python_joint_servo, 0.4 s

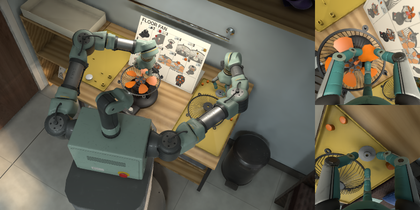R joints 95 48 -110 59 -106 93 -99, 585 -456 830, 0 0 -100, -17 -99 0, 50, tips 0 -33 147, 29 16 146, -28 16 147. L joints 108 5 -102 90 -122 102 33, 535 -24 954, 30 13 -95, 91 -34 24, 33, tips 0 26 147, 20 -11 147, -22 -12 147. Torso joints 286. Base. Camera -461 -213 2167, 54 6 -84, 18 -98 5
right.servo_j([1.654, 0.836, -1.918, 1.022, -1.855, 1.620, -1.731])
right.gripper.move(0.050)
right.move_thumb(0.000, -0.033, 0.147)
right.move_index(0.029, 0.016, 0.146)
right.move_middle(-0.028, 0.016, 0.147)
left.servo_j([1.893, 0.079, -1.787, 1.568, -2.125, 1.785, 0.583])
left.gripper.move(0.033)
left.move_thumb(0.000, 0.026, 0.147)
left.move_index(0.020, -0.011, 0.147)
left.move_middle(-0.022, -0.012, 0.147)
torso.move(0.286)
base.move(0.000, 0.000, 0.000)

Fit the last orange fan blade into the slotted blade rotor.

right.servo_j([1.656, 0.835, -1.919, 1.025, -1.856, 1.621, -1.728])
right.move_thumb(0.000, -0.034, 0.147)
right.move_middle(-0.029, 0.017, 0.146)
left.servo_j([1.930, -0.100, -1.918, 1.355, -2.068, 1.920, 0.424])
left.gripper.move(0.019)
left.move_thumb(0.000, 0.013, 0.142)
left.move_index(0.004, -0.002, 0.139)
left.move_middle(-0.006, -0.004, 0.139)
